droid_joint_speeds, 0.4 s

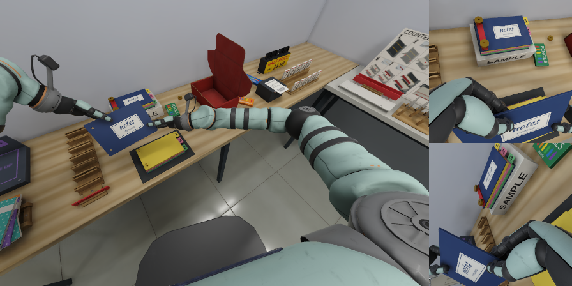R joints 70 38 -74 90 -49 13 -112, 515 99 164, -19 96 21, 63 29 -72, 0, tips 13 32 105, 21 41 105, 3 44 106. L joints 51 54 -17 98 122 -115 128, 520 205 211, -25 -79 -56, -63 -30 71, 4, tips 12 -31 105, 17 -47 105, 3 -48 105. Torso joints 232. Base. Camera 141 -19 545, 54 -17 -82, -25 -97 4

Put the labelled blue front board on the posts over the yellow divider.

[0.08, 0.07, -0.11, 0.05, 0.04, -0.05, 0.13, 1.00, 0.004, 0.001, 0.001, 0.000, 0.000, 0.000, 0.000, 0.000, 0.000, -0.10, 0.14, 0.14, -0.02, 0.15, -0.06, -0.10, 0.76, 0.002, 0.019, 0.000, 0.003, -0.021, 0.000, 0.000, -0.016, 0.000, -0.002, 0.000, 0.000, 0.000]
